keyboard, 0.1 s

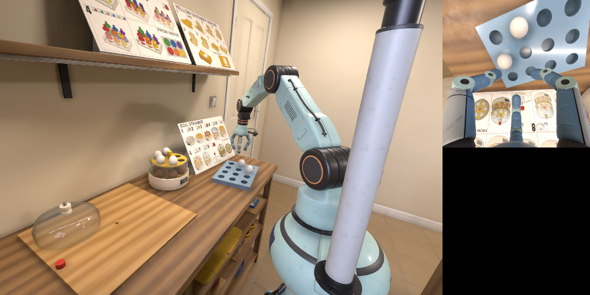R 139 400 1114, -1 100 1, -93 0 -36, 58, tips 0 -37 147, 32 18 147, -32 19 146. Base. Camera 540, 3 34 94, 100 -8 0

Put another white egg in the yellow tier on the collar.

> d7 f13 w5
